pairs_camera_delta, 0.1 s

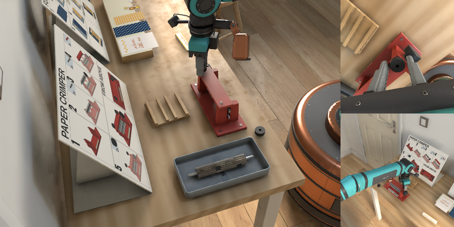R 93 -136 1044, 7 69 72, 28 -71 65, 37. Camera 765, -7 -69 -72

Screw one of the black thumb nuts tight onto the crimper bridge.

rotation rx=+0.0 ry=+0.1 rz=+0.1 grip=-21
